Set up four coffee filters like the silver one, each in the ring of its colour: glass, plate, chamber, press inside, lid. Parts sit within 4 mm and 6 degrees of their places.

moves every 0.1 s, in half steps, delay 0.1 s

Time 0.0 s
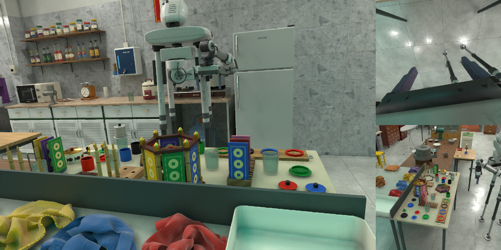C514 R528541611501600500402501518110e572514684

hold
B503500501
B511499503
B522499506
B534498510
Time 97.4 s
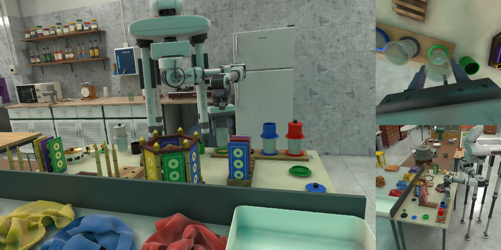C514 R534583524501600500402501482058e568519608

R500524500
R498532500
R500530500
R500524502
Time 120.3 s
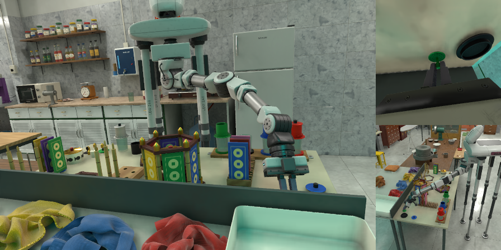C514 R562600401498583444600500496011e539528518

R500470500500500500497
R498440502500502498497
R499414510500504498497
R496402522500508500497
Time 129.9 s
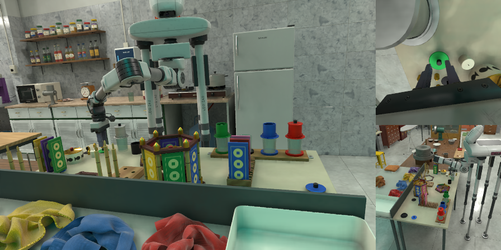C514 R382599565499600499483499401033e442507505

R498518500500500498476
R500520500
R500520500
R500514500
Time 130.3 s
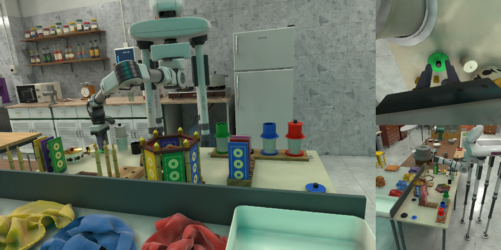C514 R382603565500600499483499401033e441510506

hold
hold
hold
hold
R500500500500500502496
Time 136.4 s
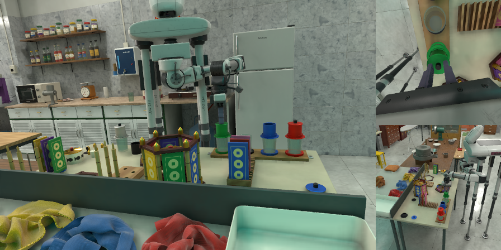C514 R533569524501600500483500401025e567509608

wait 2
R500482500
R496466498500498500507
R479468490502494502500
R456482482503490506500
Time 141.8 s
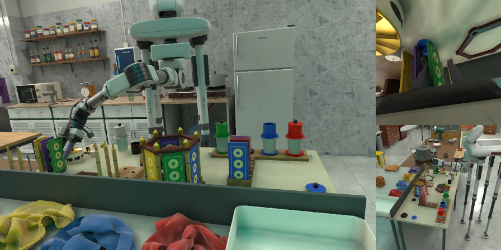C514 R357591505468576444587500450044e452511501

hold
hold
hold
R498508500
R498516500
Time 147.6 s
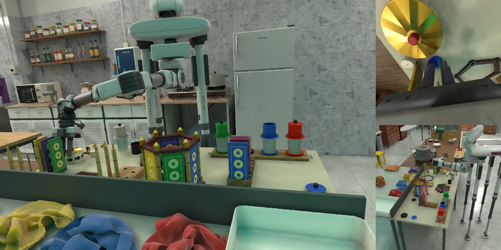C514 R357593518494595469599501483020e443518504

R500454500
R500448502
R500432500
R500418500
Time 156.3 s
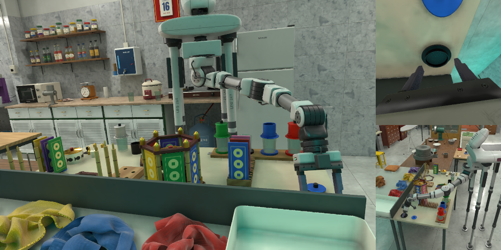C514 R583600402499591459600499496076e576537516

R498516498
R500510500
hold
hold
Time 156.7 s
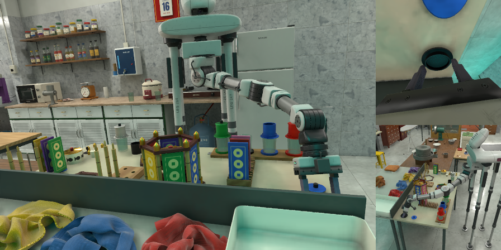C514 R583602402499591459600499496058e575538516

hold
hold
R500500500500500500495
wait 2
R499488506500502500500
R495474514500504500500
R491464539500512500500
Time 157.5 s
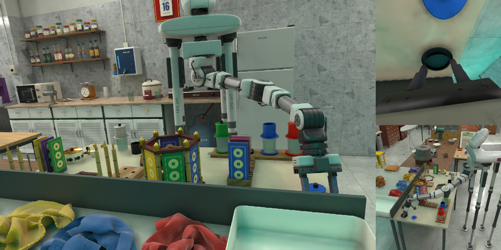C514 R583600403499591459600499495058e576537516

R483464564500520500500
R481462584500526502500
R476460594500530502500
R474460601502532502500
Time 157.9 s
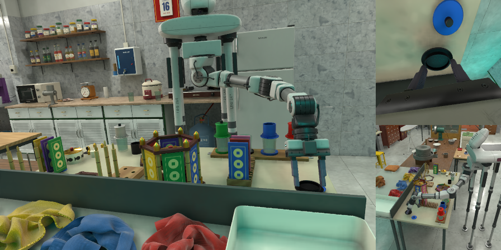C514 R580592417493591459598499481058e589535529

R473460601502532500500
R474460601502532500500
R474460601502532502500e537498581
R474462601502532502500
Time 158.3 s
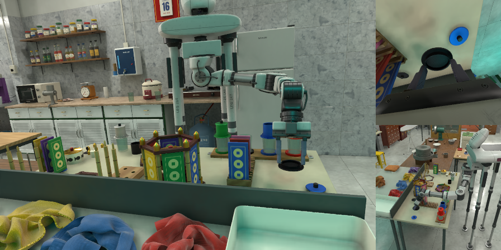C514 R574583441483591463590499456058e603532552

R474462601500532502500
R474460601500532500500
R474462601502532500500
R474464601502534502500
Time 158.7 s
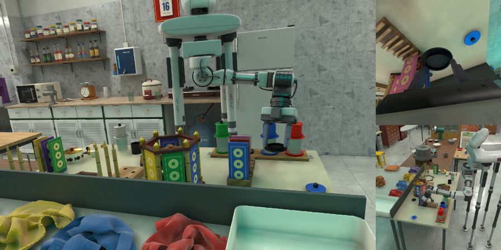C514 R569576460476591466579498439058e607532564

R475464603502534502500
R475466605502532500500
R475470605502532500500
R475476607502534502500
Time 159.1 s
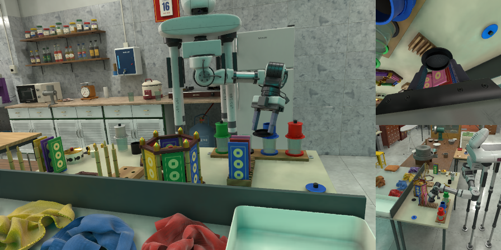C514 R564569481470592474563499423058e610530580

R475482607500534502500
R475492607500534502500
R475504605502534500500e488524573
R479526586502528500500e485532563
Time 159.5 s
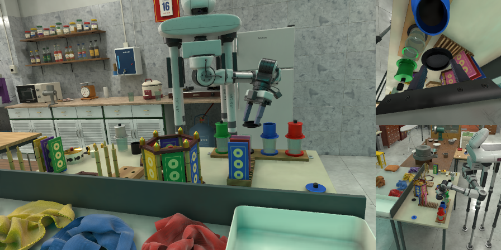C514 R559566504464592482543499410058e609531597

R485544563502520500500
R491552537502512502500
R497546516
R500528504500502500500
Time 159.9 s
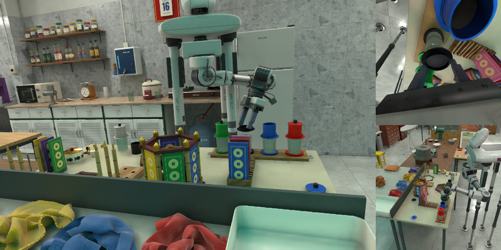C514 R556576516462592488531500405058e606539608

hold
R500500500
hold
R500500500
R498504500
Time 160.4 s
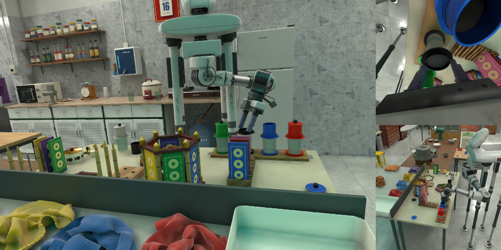C514 R556578516462592488531500405058e605539609

R496510500
R496512500
R498514500
R500516500
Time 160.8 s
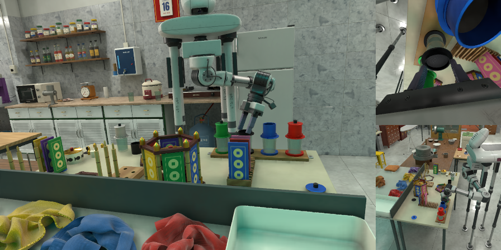C514 R556580516462592488531500405058e605540609

R500514500
R500508500
hold
hold
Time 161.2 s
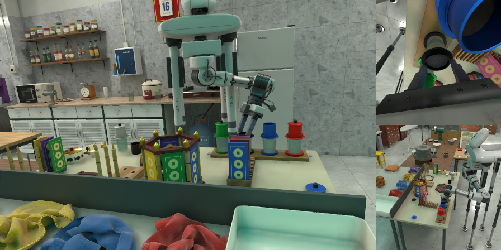C514 R556582516462592487531500405058e605541609

R500502500500500500510
hold
hold
R500500500
hold
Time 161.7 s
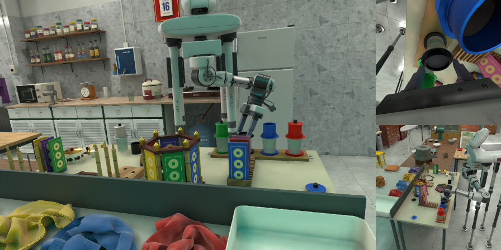C514 R556582516462592487531500405068e605541609

hold
hold
R500480500
R498456498500500500503
R487434493
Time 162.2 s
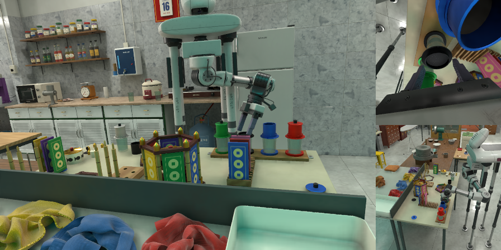C514 R556578516462592487531500405068e605539608

R471424486502502498500
R444430477501504494500
R419446469501504494500
R403468466503504494500
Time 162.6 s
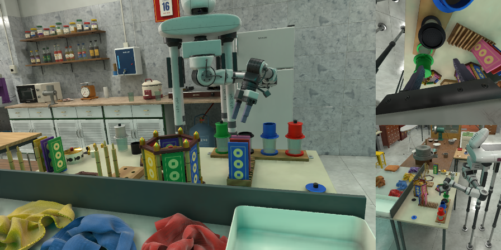C514 R547565512465593489529499404071e609531600

R397484469503504492500
R393498471501504492500
R391508475501506492500
R388514483501506492500
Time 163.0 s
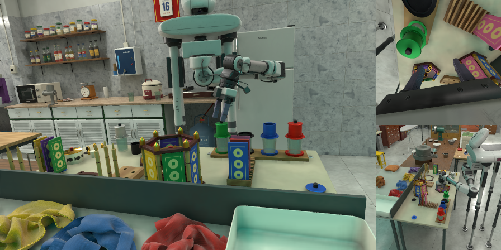C514 R525562506470595492526500403071e610521574

R389518489501504492500
R391522497501504492500
R392524505501504492500
R393526513501506492500
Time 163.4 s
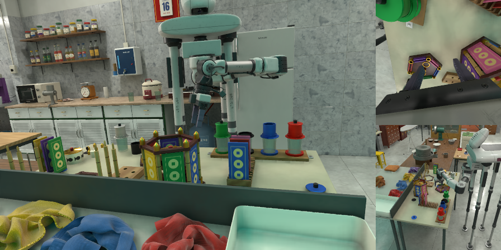C514 R498567505477597494522499403071e597512539

R393526519501506492500e414488385
R394526527501504492500e406494392
R397526535501504492500
R401526543501504492500
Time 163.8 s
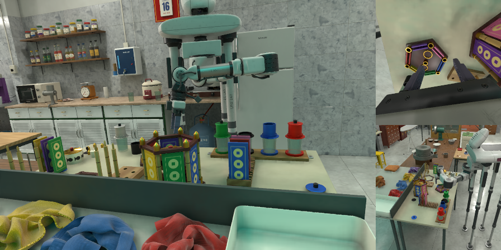C514 R476572510483599496519499402071e576510516

R404526548501506492500
R406528556501506492500
R409528562501504492500
R413526568501504492500
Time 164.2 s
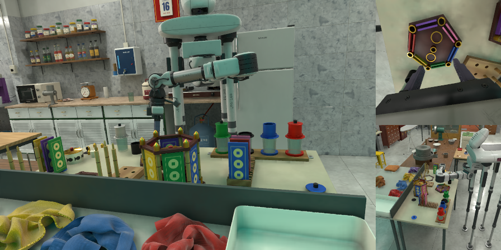C514 R458578520489599497515499401071e556509504

R418526573501506492500
R422528577501506494500
R426528579501504494500
R432528578501504492500
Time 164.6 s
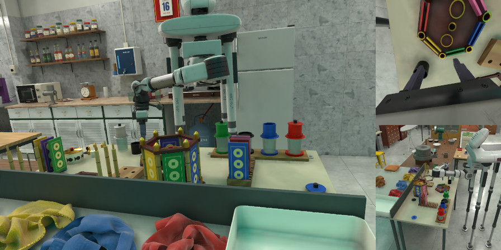C514 R439584538495600498512499401071e520511496

R440526575501504492500
R459526558501504494500
R475524536
R487514515
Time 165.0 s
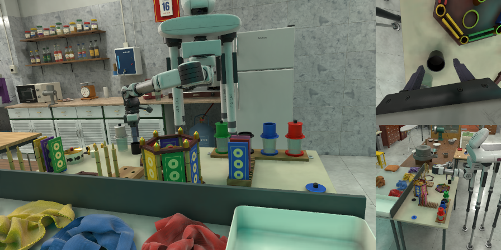C514 R430589550500600499509499400071e503513497

hold
hold
hold
R500512500
R500526500
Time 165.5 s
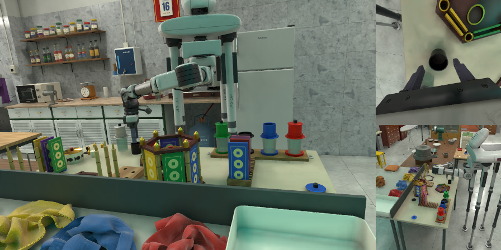C514 R429590551500600499509499400071e500515498

R500532500
R500532500500500500475
R500526500
R500520500
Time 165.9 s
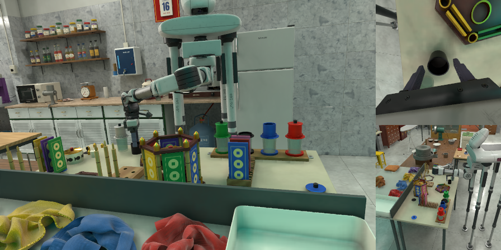C514 R429597551500600499509499400071e499518498

R500512500
hold
hold
hold
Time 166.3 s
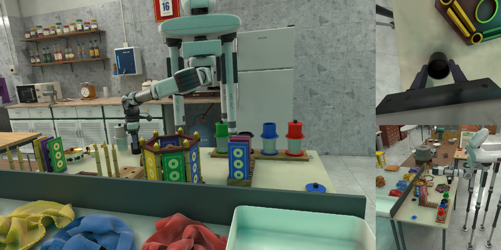C514 R429599551500600499509499400051e499519498

R500500500500500500495
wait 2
R502478498
R505454492
R522436474e545468492
R538430457e571468490
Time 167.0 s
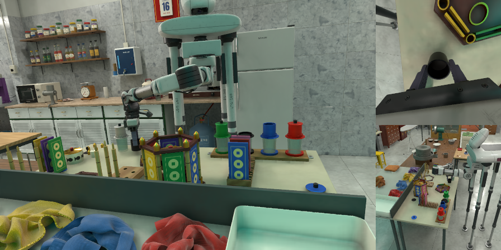C514 R430593550499600499509499400051e500517497

R555434441e594464492
R565442434
R574452429
R578460431
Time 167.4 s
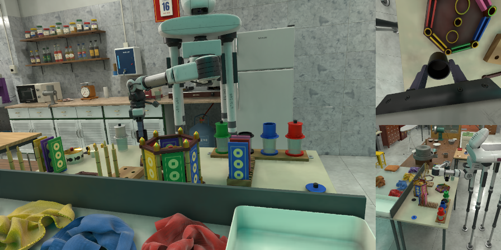C514 R444578535499600499509499400051e525508496

R583464433
R585468439
R589470442
R594472446
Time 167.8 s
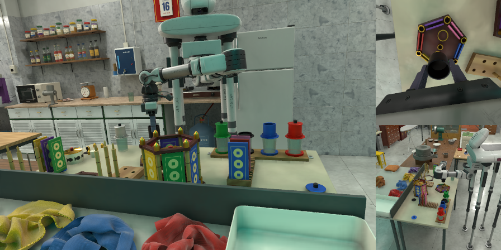C514 R460572523500600499509499400051e544505500

R596474450
R599476455e603506559
R603476463
R604476469
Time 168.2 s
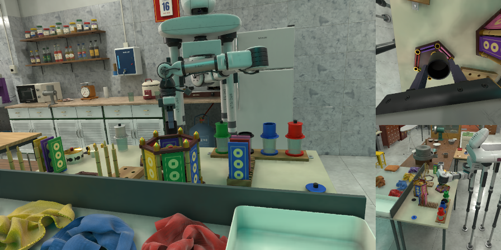C514 R483566512500600499509499400051e574505515

R606476475
R607478483
R607478489
R608480495
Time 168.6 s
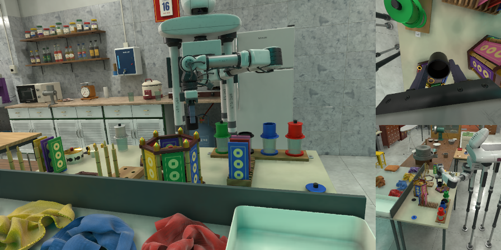C514 R506561508500600499509499400051e593506535

R611482503
R611484507
R609488513
R610494519
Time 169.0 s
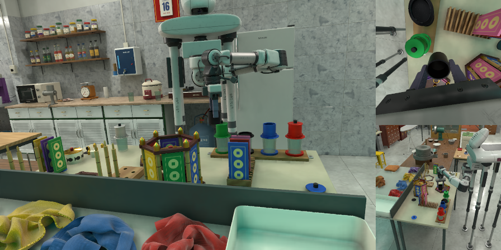C514 R527558508500600499509499400051e603508552

R609502525e528532614
R605512527
R591530526
R572546524
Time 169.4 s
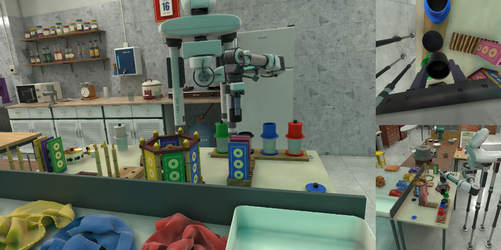C514 R550559514500600499509499400051e610514577

R541552515
R519546506
R504528502
hold
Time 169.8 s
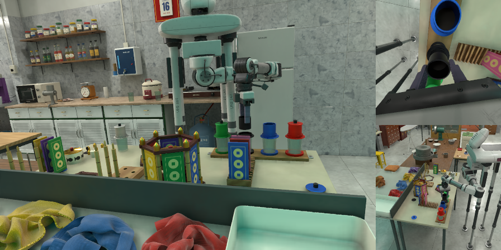C514 R558569516500600500509500400051e610521589

hold
R500500500
R500502500
R500514500
R500528500
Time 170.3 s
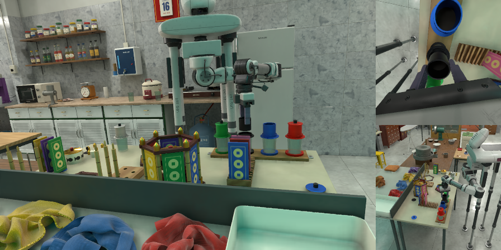C514 R558570516501600500509500400051e610523590

R498532500
R498528500
R500516500
hold
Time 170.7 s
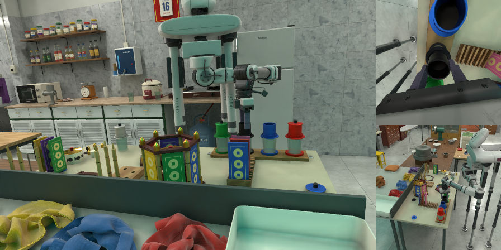C514 R557576516501600500509500400051e610525590

hold
R500500500500500500512
hold
hold
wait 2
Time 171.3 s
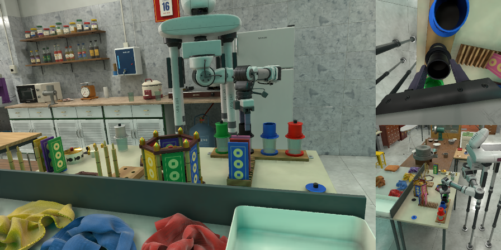C514 R557576516501600500509500400063e610525590

hold
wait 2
R500480500
R500460500
R494446497
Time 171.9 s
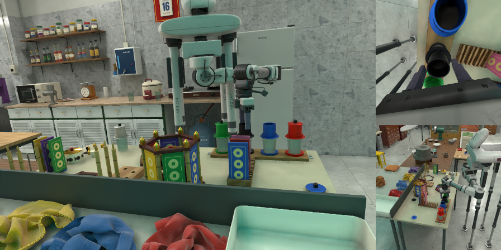C514 R557573516500600500509500400063e610524590

R479446494500500500460
R450456484500498500460
R422470475500498500460
R403484470500498500500
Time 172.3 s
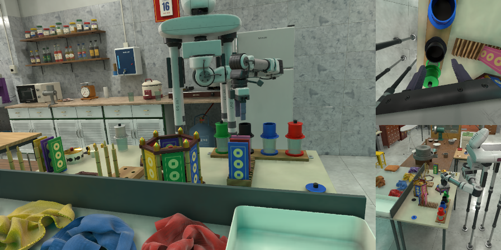C514 R548563513501600500510499401059e610516578

R395494473500496500461e478478379
R391500475500496500500e469484376
R390504477500496500500
R390508479500496502500
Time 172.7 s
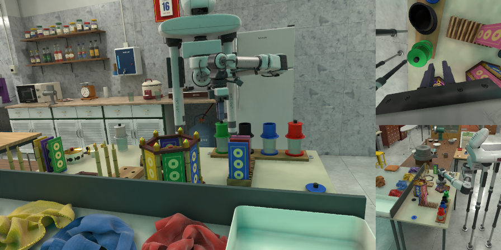C514 R528562509501600500513499401020e606512558

R390510483500496502500
R389512487500496500500
R389514489498496500500
R389514493498496502500
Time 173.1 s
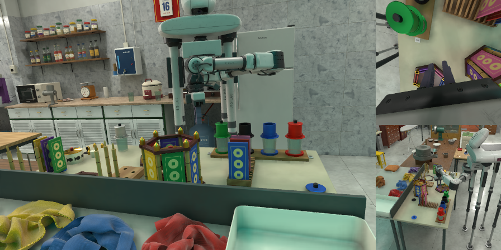C514 R504564505501600500516500401020e593509533

R389514497500496502500
R390514501
R390516505500496500500e397504425
R390516509498496502500
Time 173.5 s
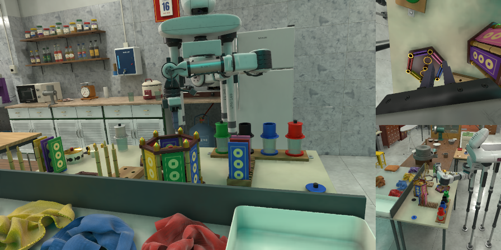C514 R477568505501600500519500402020e567507510

R391514513498496502500
R391514517
R389514522500496500500
R392514525
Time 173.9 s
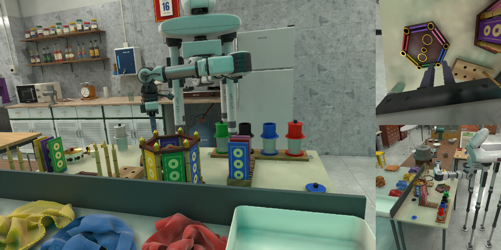C514 R457571509501600499521499402020e550508501

R394514529500496502500
R394514533500496502500
R397516537500496502500
R397514541498496502500
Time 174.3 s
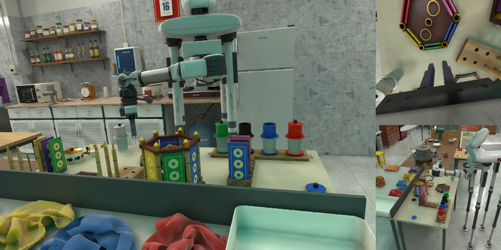C514 R431574516500600500524500403020e519509496

R399514545498496500500e388514508
R400514549500496500500
R402516553500496502500
R404514554500496502500
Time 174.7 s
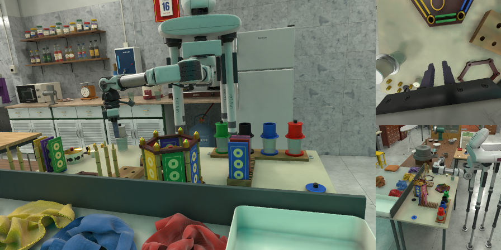C514 R412577525501600500527499404020e501511498

R407514558500496502500
R407516562
R409518564500496500500
R411518566
